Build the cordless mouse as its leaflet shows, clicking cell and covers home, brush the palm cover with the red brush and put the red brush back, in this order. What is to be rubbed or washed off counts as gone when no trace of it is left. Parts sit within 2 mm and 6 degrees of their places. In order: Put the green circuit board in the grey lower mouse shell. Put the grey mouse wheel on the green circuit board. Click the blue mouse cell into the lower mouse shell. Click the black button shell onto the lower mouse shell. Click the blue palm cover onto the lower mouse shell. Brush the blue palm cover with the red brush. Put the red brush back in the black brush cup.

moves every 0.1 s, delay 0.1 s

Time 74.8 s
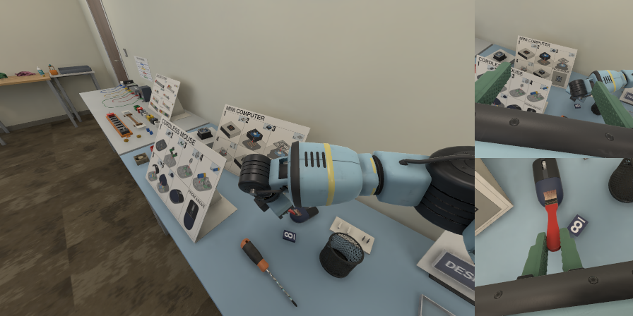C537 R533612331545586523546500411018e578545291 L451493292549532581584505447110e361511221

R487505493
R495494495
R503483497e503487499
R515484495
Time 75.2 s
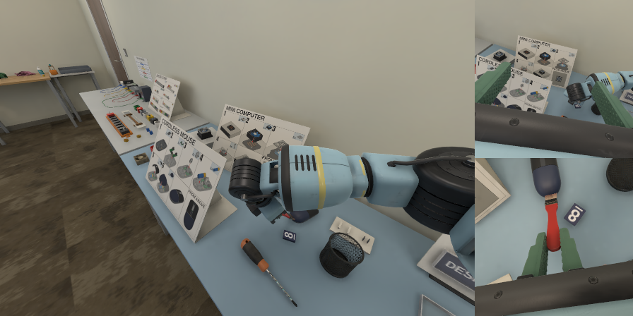C537 R530611329545586523546500411018e575545291 L451493292549532581584505447110e361511221

R524491492
R527496491
R524498492
R514500495
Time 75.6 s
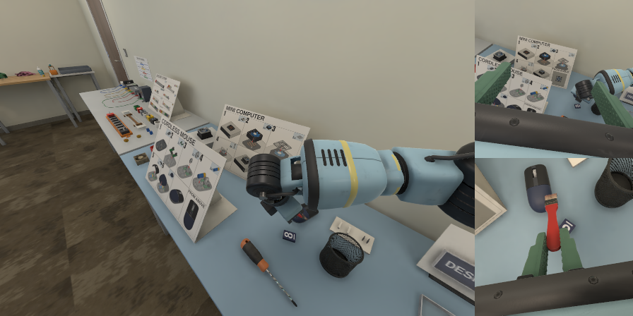C537 R541607325545586524546500411018e587541288 L451493292549532581584505447110e361511221

hold
R500500500
hold
R501499500500499500500
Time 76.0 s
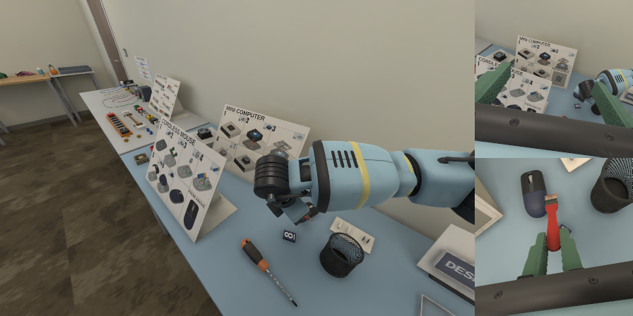C537 R542607324545586523546500411018e588541288 L451493292549532581584505447110e361511221

R502492501500492500500
R505485501500484501500
R510481500499476501500
R515482499499471501500
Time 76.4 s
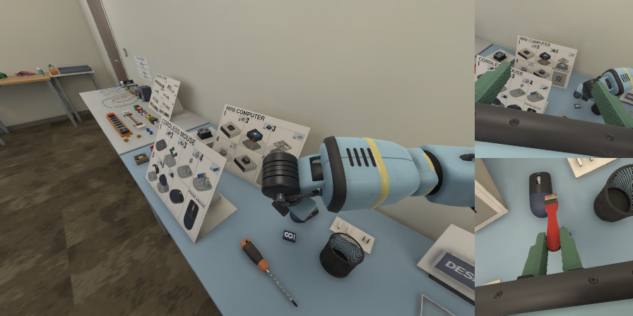C537 R544603325540587530560500420018e592538286 L451493292549532581584505447110e361511221

R518484498499469501500e542486475
R518487497498468502500e543489471
R517489497498468501500e542495469
R517490497498468501500e538500468
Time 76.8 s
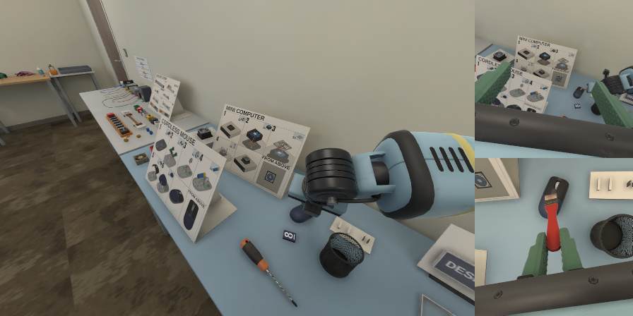C537 R551596324520588542590500456018e608532276 L451493292550532581584505446110e361511221

R517491497498468500500e535500467
R517493496498468500500e532501466
R516493495498468500500
R517493495498468500500
